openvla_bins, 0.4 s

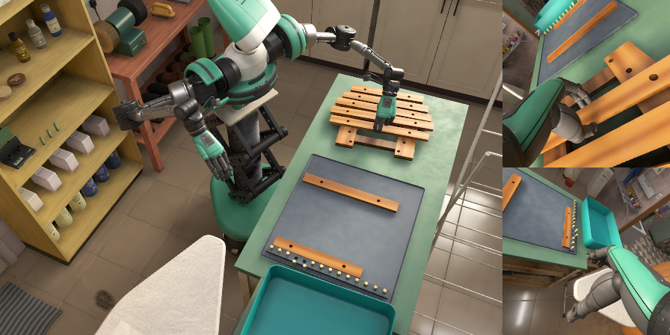R -113 -11 1543, 6 63 77, 66 56 -51, 96, tips 15 -12 123, 21 106 124, 4 106 125, -12 107 122, -28 104 102. L 533 -175 1926, 6 64 77, 31 -74 59, 35, tips 14 -22 124, 24 -72 125, 6 -72 125, -10 -43 56, -22 -42 51. Base. Camera 1449, -6 -63 -77

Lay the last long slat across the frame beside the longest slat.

128 128 128 128 128 128 255 128 128 128 128 128 128 128 128 128 128 128 128 128 128 128 128 132 132 128 128 128 53 128 128 128 128 128 128 128 128 128 128 128 128 128 128 128 128 128 128
